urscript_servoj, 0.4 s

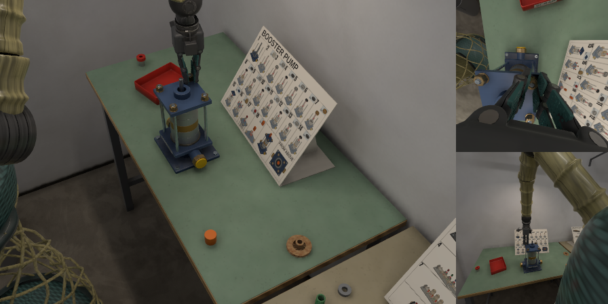R joints 142 -14 -23 117 42 -39 93, 645 -322 242, -1 0 -100, 66 -75 -1, 15. Torso joints 705. Base. Camera -357 -935 1112, 63 31 -71, 44 -90 0
servoj([2.4824, -0.2447, -0.4007, 2.0444, 0.7317, -0.6742, 1.6185])
rq_move(221)
set_torso([0.705])
set_base([0.000, 0.000, 0.0000])

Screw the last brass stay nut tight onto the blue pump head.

servoj([2.4757, -0.2599, -0.4169, 2.0450, 0.7653, -0.6890, 2.3355])
rq_move(229)
set_base([0.000, 0.000, 0.0005])
